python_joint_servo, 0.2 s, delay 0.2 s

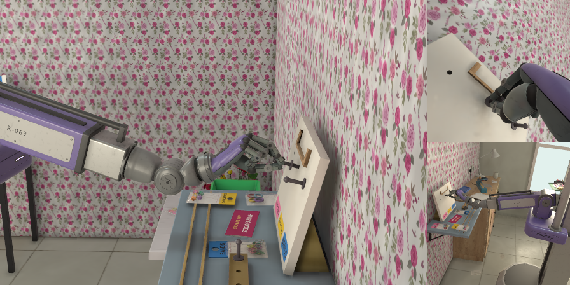R joints -2 73 63 0 35 -2, 795 41 172, 95 1 -32, 32 5 95, 0, tips 14 41 121, 23 54 121, 6 54 122, -8 29 66, -17 31 59. Torso joints 591. Base. Camera 905 -1092 552, -21 94 -28, 98 21 0
arm.servo_j([-0.035, 1.274, 0.063, -0.007, 0.615, -0.039])
arm.gripper.move(0.000)
arm.move_thumb(0.014, 0.041, 0.121)
arm.move_index(0.023, 0.054, 0.121)
arm.move_middle(0.006, 0.054, 0.122)
arm.move_ring(-0.008, 0.029, 0.066)
arm.move_little(-0.017, 0.031, 0.059)
torso.move(0.591)
base.move(0.000, 0.000, 0.000)

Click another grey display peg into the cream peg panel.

arm.servo_j([-0.039, 1.275, 0.083, -0.001, 0.614, -0.043])
arm.move_thumb(0.015, 0.047, 0.119)
arm.move_index(0.023, 0.052, 0.120)
arm.move_middle(0.006, 0.051, 0.121)
arm.move_ring(-0.008, 0.029, 0.065)
arm.move_little(-0.016, 0.031, 0.059)
